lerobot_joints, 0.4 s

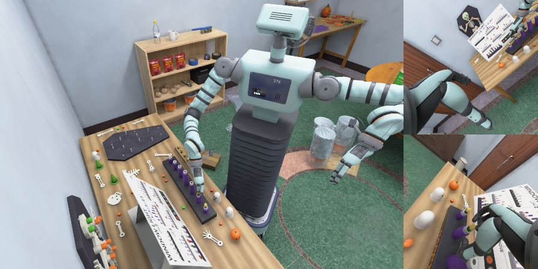R joints 32 27 -28 90 59 -77 22, 522 -132 106, 1 -1 -100, 82 57 0, 27, tips 13 12 91, 13 67 91, 5 37 63. L joints 24 98 -11 118 115 -68 29, 419 350 372, 0 0 -100, -91 42 0, 81, tips 13 10 103, 18 -89 104, 3 -90 105. Torso joints 330. Base. Camera 1057 179 957, -67 -37 -65, -47 88 -2
{"right_j1.pos": 32.3, "right_j2.pos": 27.4, "right_j3.pos": -28.5, "right_j4.pos": 90.2, "right_j5.pos": 59.2, "right_j6.pos": -76.5, "right_j7.pos": 22.1, "right_grip.pos": 34, "right_thumb_x.pos": 13.1, "right_thumb_y.pos": 11.9, "right_thumb_z.pos": 90.8, "right_index_x.pos": 13.2, "right_index_y.pos": 67.0, "right_index_z.pos": 91.4, "right_middle_x.pos": 5.4, "right_middle_y.pos": 36.7, "right_middle_z.pos": 62.6, "left_j1.pos": 24.2, "left_j2.pos": 98.3, "left_j3.pos": -10.8, "left_j4.pos": 117.9, "left_j5.pos": 115.3, "left_j6.pos": -68.2, "left_j7.pos": 28.5, "left_grip.pos": 100, "left_thumb_x.pos": 12.7, "left_thumb_y.pos": 10.3, "left_thumb_z.pos": 103.3, "left_index_x.pos": 17.8, "left_index_y.pos": -89.0, "left_index_z.pos": 104.3, "left_middle_x.pos": 3.4, "left_middle_y.pos": -89.5, "left_middle_z.pos": 105.2, "t1.pos": 329.7, "forward.pos": 0.0, "left.pos": 0.0, "turn_left.pos": 0.0}

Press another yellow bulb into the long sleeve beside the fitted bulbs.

{"right_j1.pos": 32.3, "right_j2.pos": 28.7, "right_j3.pos": -27.6, "right_j4.pos": 93.1, "right_j5.pos": 61.2, "right_j6.pos": -79.4, "right_j7.pos": 24.6, "right_grip.pos": 27, "right_thumb_x.pos": 13.1, "right_thumb_y.pos": 14.9, "right_thumb_z.pos": 90.8, "right_index_x.pos": 13.2, "right_index_y.pos": 64.0, "right_index_z.pos": 91.4, "right_middle_x.pos": 5.0, "right_middle_y.pos": 36.5, "right_middle_z.pos": 61.5, "left_j1.pos": 24.1, "left_j2.pos": 98.3, "left_j3.pos": -10.7, "left_j4.pos": 117.9, "left_j5.pos": 115.3, "left_j6.pos": -68.0, "left_j7.pos": 28.5, "left_grip.pos": 100, "left_thumb_x.pos": 12.7, "left_thumb_y.pos": 10.3, "left_thumb_z.pos": 103.3, "left_index_x.pos": 17.8, "left_index_y.pos": -89.0, "left_index_z.pos": 104.3, "left_middle_x.pos": 3.4, "left_middle_y.pos": -89.5, "left_middle_z.pos": 105.2, "t1.pos": 329.8, "forward.pos": 0.1, "left.pos": -0.1, "turn_left.pos": 0.0}
